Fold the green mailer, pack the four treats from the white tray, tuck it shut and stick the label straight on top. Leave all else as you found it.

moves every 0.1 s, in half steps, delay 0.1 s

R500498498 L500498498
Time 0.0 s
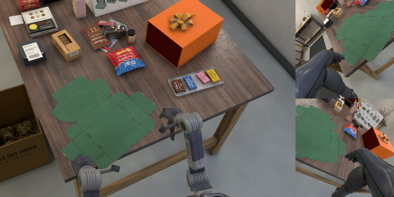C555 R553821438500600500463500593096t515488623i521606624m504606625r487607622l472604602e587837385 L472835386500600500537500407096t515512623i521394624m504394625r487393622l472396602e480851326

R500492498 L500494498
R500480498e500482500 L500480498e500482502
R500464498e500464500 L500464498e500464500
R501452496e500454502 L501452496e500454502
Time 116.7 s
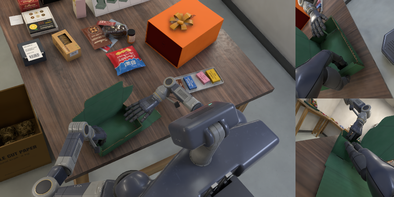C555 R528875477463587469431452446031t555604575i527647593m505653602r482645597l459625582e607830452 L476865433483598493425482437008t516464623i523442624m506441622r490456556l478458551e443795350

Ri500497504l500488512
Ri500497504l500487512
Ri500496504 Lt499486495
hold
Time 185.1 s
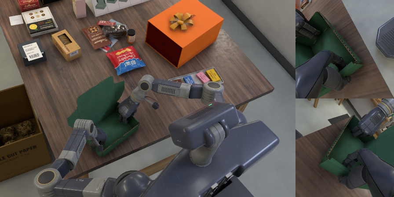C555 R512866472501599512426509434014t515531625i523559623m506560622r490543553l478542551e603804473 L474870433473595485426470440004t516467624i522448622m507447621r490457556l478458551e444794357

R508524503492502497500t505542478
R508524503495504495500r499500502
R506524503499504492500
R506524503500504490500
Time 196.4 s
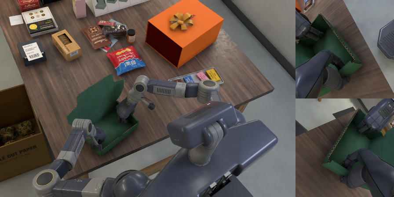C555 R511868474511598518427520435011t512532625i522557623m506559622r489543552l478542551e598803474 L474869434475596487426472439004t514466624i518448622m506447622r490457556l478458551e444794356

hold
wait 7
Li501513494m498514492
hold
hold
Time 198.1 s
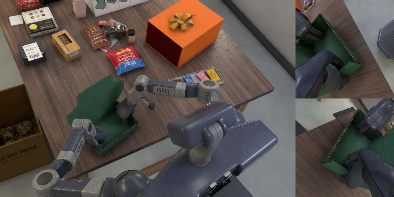C555 R511868474511598518427520435011t512532625i522557623m506559622r489543552l478542551e598803474 L474869434475596486426472439004t513466624i519447622m505447622r490457556l478458551e444794356

R504502499499500494500t509543477m500489495r500500504 L496506497
R504498499504502490500t508543477i499490496e485482506
R504498499m499492497
Ri498489495m499490496 L498502498
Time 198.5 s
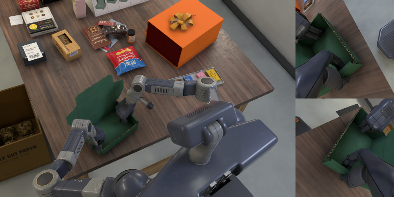C555 R512867474516596521429527435004t513536624i523554622m506555621r490543553l478542551e596800475 L473870434476596487426473439004t513466624i519447622m505447622r490457556l478458551e444794355

Rr500500502
hold
R504500501498502498500
hold
Lt502462480m500514490
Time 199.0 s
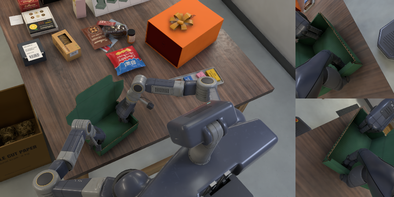C555 R512867474516596521429526435004t513536624i523554622m506555621r490543554l478542551e596800475 L473870434476596487426473439004t513466624i519447622m505447622r490457556l478458551e444794355

hold
R507496497 L501498496
R520476487496506499500 L510476489500504500500
R538458476496512499500 L521456485500510500500
R559460463498518500500 L536460479500516502500
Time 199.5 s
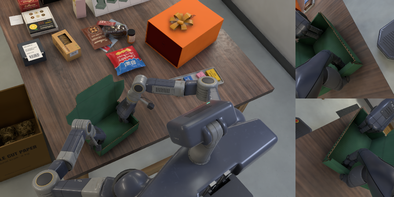C555 R514864472517597519427525437004t513536624i523555622m506555621r490543554l478542551e601799475 L474867433476596487424473441004t513466624i519447622m506447622r490457556l478458551e443792354

R568474454498520500500e572494495 L544476477502518502500
R547486469498514500500 L529490482502512502500
L509498493
R502500500 L498502498
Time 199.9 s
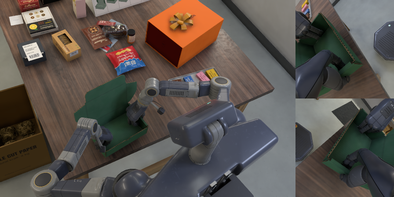C555 R525860465518597518421525444004t513536624i523555622m506555621r490543554l478542551e611798474 L482862430474596490419473448004t513466624i519447622m506447622r490456556l478458551e443791354

R500500502
B500499500
B501493500
B502481500
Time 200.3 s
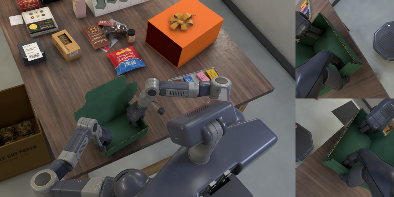C555 R525860465518597517421525444004t513536624i523555622m506555621r490543554l478542551e612798475 L481862430475596490419473449004t513466624i519447622m506447622r490456556l478458551e443791355

L504500501500500502500 B502467500
B503455500
B504447500
Rt507540478i498488494m499489494 B505443500
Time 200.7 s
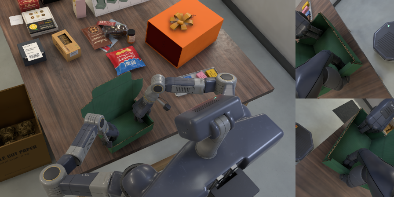C555 R536860475519597518421525444004t513536624i523555622m506555621r490543554l478542551e626798487 L493862440475596490418473449004t513466624i519447622m506447622r490456556l478458551e457791367

B505443500
B504446500
B503453501
B503463501
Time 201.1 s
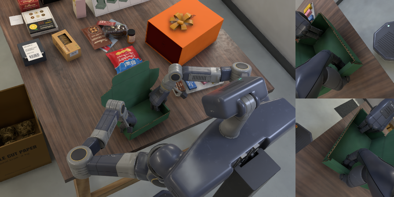C555 R555860492518597517421525444004t513536624i523554622m506555621r490543554l478542551e643798502 L512862457475596489419473449004t513466624i519447622m506447622r490456556l478458551e475791382

B502475500
B501488499
hold
hold
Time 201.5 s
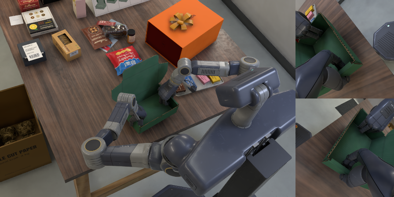C555 R563860498518597517421525444004t513536624i523554622m506555621r490543554l478542551e648798507 L519862463474596489419473449004t513466624i519447622m506447622r490456556l478458551e480791387

hold
hold
hold
hold
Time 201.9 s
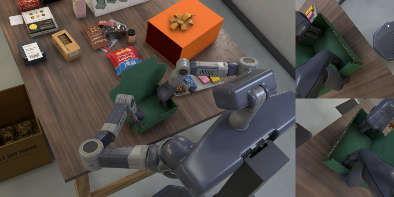C555 R561860497519597517421525444004t513536624i523554622m506555621r490543554l478542551e648798507 L518862462475596490418473449004t513466624i519447622m506447622r490456556l478458551e480791387

hold
Lt502462481m499516490
hold
R500500498500500500500 L500500498500500500500
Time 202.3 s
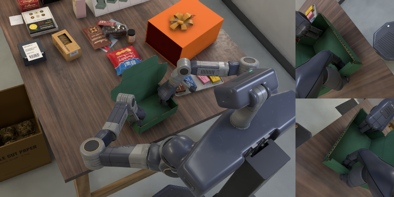C555 R562860497518597517421525444004t513536624i523554622m506555621r490543554l478542551e648798507 L518862462475596490418473449004t513466624i519447622m506447622r490456556l478458551e480791387

R504516501502500500500 L506518501
R510536504 L510538504502500502500
R508540503502502500500 L510542502
R504530501 L504534501
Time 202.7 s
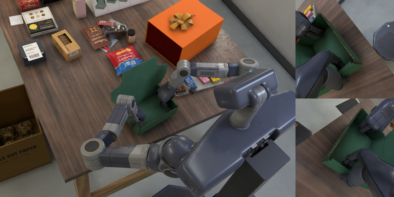C555 R563865498518597518421526444004t513536624i523554622m506555621r490543554l478542551e649801505 L519868463475596489418473449004t513466624i519447622m506447622r490457556l478458551e481795388

R500518498 L500518498
hold
hold
R500504498t503526489i498493497m500493496 Lt501475490i501509496m499510494
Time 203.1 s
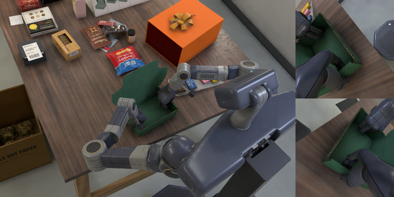C555 R563868498518596520421526445004t513536624i523554622m506555621r490543553l478542551e649802505 L520870463474596490419473449004t513466624i519448622m506447622r490457556l478458551e482796388

R500502498t500505499i500499500m500499500r500500501 L500504498t500496499i500501500m500502499
R500500498t500499500i500501500m500501500 L500500498t500501500i500499500m501499500
R502490498498500498500t500498500i501502500m500503500 L501492496t500502500i499497501m501497501
R502450500t500497499i500504500m500504500e498472512 L501454496t500502499i499496500m500495500e490470500
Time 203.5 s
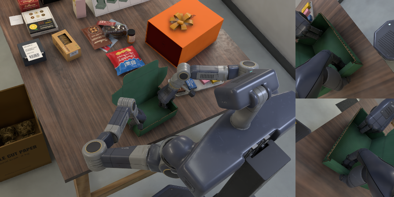C555 R563867498518596519421526445007t513533625i523555622m506556621r490543554l478542551e649802505 L520870463474596490419473449007t514469624i519447622m506447622r490457556l478458551e481796388

R504412503498502500500t501492499i500507501m500507501r500499501l500499501e505454517 L499412496t500505500i500493501m500493501r500500502l500501501e484450498
R522404518495508505500t501484500i502520502m500517503r500499504l500500503e529460509 L493396493t501504500i502490502m501492502r500501504l500500503e485446492
R540418539493514509500t501479500i500528502m500525503r500498508l500499503 L487402490499494496500i504491502m501493502r500501503l500501504e488456486
R559450560490522515500t501482500i501525501m500523502r500498506l501498506 L477428490497476483500t501500500m501496502r500502506l501502506e492482470
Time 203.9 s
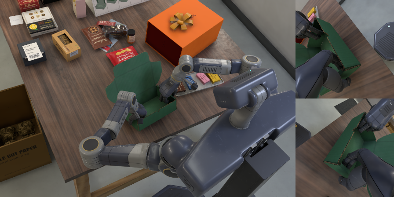C555 R564853500517597517419524446025t514526624i524566624m506565623r490542556l478541552e652795507 L519855462474596490419473449019t514472624i519439624m506439623r490458558l478458552e479788387

R571482578487528518500t501489500i499518500m500515500r500499503 L466456487493460469500m500498501r500500504l501502504e497508453
R566498595487532520500i498508500m500503500r500500502l500500503 L452476480492452462500i502503500r500500504l500500502e501524441
R556508608489534519500i497496501m498488501r500500502l501500502 L440484472490448462500i502511499m499513498r500500502l500500502e504526436
R540532607494530513500i496486504m496477502 L427492462487448464500i500525498m498527496e507524430
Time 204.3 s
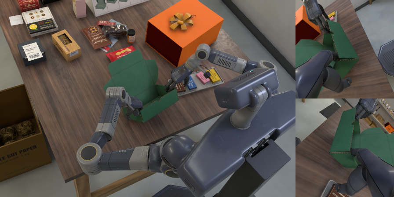C555 R575846514503600502408504461090t515508624i527611620m511613622r490541562l478539558e668799499 L515842462504599485432491427048t515473624i525410626m508409628r490459564l478460558e478789376

R538554609497528508500i494476508m494467503r500500502 L414494456487448466500i498533499m498536494r500501501
R506490491502498498500i491464512m491458505r500500502e502494502 L506502499503510507500t500517500i496523501m498523495r500501501l501501501e498498510
Ri488452516m484444509 Li492526501m498526494
Ri492456507m489448500r500500502 Lt500514500i493518498m499523491r500500501
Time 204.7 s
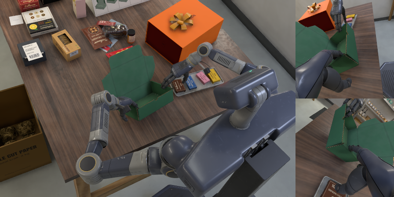C555 R572846515500600501409500459083t515508624i525603623m512607624r491540565l479539559e667799500 L516841462512597481437493422051t515480624i528417626m506413628r490460565l479461560e478788377

R516506515i497467501m494458493 Li495516498m500521492
Ri498468500m495458493 Li495518498m500524492
Ri499471499m495461492 Li495520499m501526493
Rm496464492 Lm501527493
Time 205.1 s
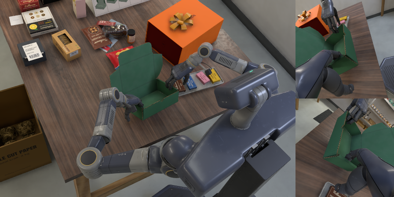C555 R572845513498600498408497460069t515507624i521590626m507594625r491540566l479539559e667800499 L517841463514598483437495422065t515490624i525412625m505408625r490460566l479461560e478789377

Li496522499m501529493
R522508526505510495500 Li496523498m501530492
Li496524498m501531492
Ri500477498 Lm501533491
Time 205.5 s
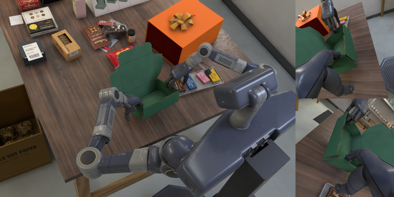C555 R572845513498600498408497461068t515507624i521588626m506592625r491540566l479539559e667800499 L517841463514598483437496422065t515490624i525412625m505408625r490460566l479461560e478789377

Li496525498m501534491
Ri500477498 Li496526498m501535491
Ri500478498 Lm500535491
Ri501478498 Li496526497m500536490
hold
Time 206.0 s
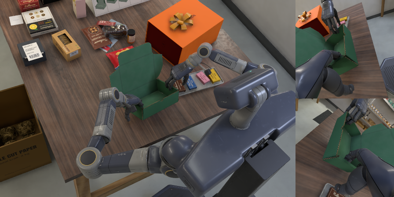C555 R572845513498600497408497461068t515507624i523588626m506592625r491540566l479539559e667800499 L517841463514598484437496422062t515490624i524414625m506411625r490460566l479461560e478789377

Ri500479498
Ri500479498 Li496525497
Li496526497
R523510522513508496500 L477514478503496507500
R524512514520510499500i499480498 L479526468511498510500
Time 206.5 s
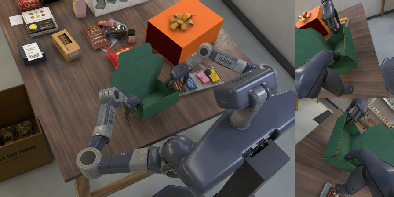C555 R572845513497600498408497461068t515507624i524588625m507592625r491540566l479539559e668801499 L517841463514598485437497422061t515490624i524416625m507412625r490460566l479461560e478790376

R525514508524510500500 L480534462517498511500
R525514506526510500500 L478536462519498511500i496525496
R523514508526510502500 L477538464519498511500
R523514510526510502500i500480499 L477540466517498511500
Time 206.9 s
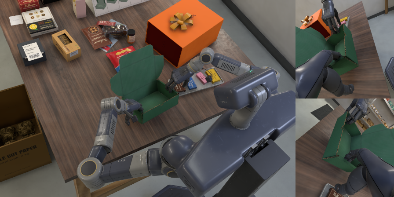C555 R572847509494599512408499461068t515507624i523588625m507592625r491540566l479539559e673803495 L518847460509600498437504422061t515490624i524416626m507412626r490460566l479461560e481797365

R523516510526510502500i500481499 L477540466517498511500i496525496
R523516508526510502500 L477540468519500511500
R525514508526510502500 L477542468519498511500e532528440
R525514508526512502500 L477542468517498511500e533526442
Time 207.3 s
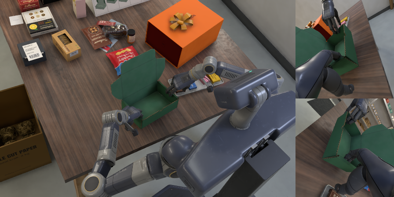C555 R572849505489596527408500461068t515507624i524588625m507592625r491540566l479539559e677805490 L518854457505599513436513424060t515490624i524417625m507413626r490460566l479461560e487805354

R521520507522512501500i499482499 L474544470513498510500i496524496
R519530509516510501500 L470546471509498509500
R518534513510510498500 L468546475503500507500
R518534515507512497500i499482500 L467544477m499532490
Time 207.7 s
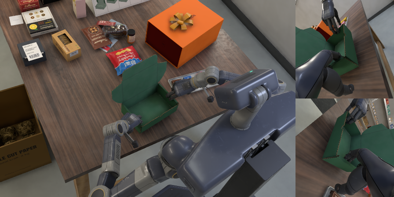C555 R573853501487592536407501463068t515507624i524588625m507592625r491540566l479539559e679809486 L517860454502597522435518426060t515490624i523417625m507413626r490460566l479461560e492809349

R517526519 L469532479497498506500i497523497
Ri500483500 L473518482
L474512484
R522504528
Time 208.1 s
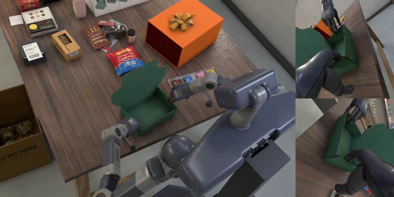C555 R572857499487592537407501464068t515507624i524588626m507592625r491540566l479539559e679812484 L516865453502597523434519427060t515490624i522417626m507414626r490460566l479461560e494812347

Li498522497
Ri499484499
Ri499488500m496476496 Lt500501500i498521497m499531490
R510504524t500507500i499494500m498489499r499500499 L481510491i498520497
R498504516t501516499i499492500m499490499r500500497l500500498 L490510498
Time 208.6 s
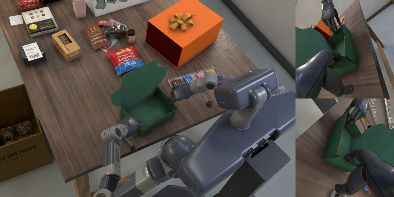C555 R572857499487592537407501464069t515508624i524590625m507593625r491540566l479539559e679812484 L516865453502597523434519427059t515490624i523417625m507414625r490460566l479461560e494812348

R487502506t501525497i499486500m499484499r500500497l500500497 L497508506i498517497
R480502497t500493500i500495500m499491500r500500499l500500499 L505506509i499511498m499523492
R473502492i500497500m498492500r500500502l500500502 L510508514i499507499m499520493e491498519
R472500485m499495500l500500502 L518506515i499503500m499516494r499499502e488496522
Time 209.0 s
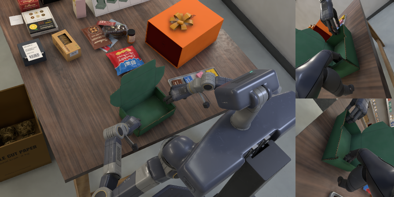C555 R568857499490592539406503467052t516519624i523585625m507588625r490540564l479539557e673815486 L518865455500597523435518426048t515491624i522429624m506427623r491461563l479461560e493812350

R478480484i500501500m500499500l500500502 L517482511i500498501m499512495e485488520
R491454493i500501500m500501500 L510448504i501493501m499509496e478474513
R498450498494498499500m500502500 L504422503492508501500i502487501m500491503r500499502e464456525
R502462498486492496500e493464533 L502416500484516498500i502488500m501481506r500499501e456444546
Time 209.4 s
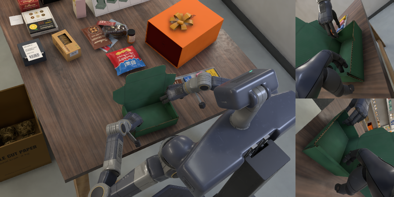C555 R565851497490592539405503467063t515507624i524586625m506586625r490540566l479539560e670814490 L519858457500598522434516426044t515491624i522426625m505438619r490460566l479461560e488807354

R502478502477486494500 L504440503484514498500i501492500m501481505
R499492506469482493500 L502474502m501488502
R499496504477486494500 L502496500498502498500
R500496498490494498500 Lm500498500
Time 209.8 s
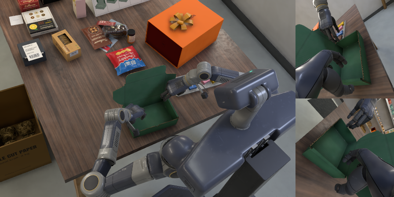C555 R565848498491597521410501457064t515507624i524586625m506586625r490540566l479539560e667808495 L520848458502599513429511430059t515491624i523416625m506417625r490460567l479461560e484801359

hold
hold
hold
hold
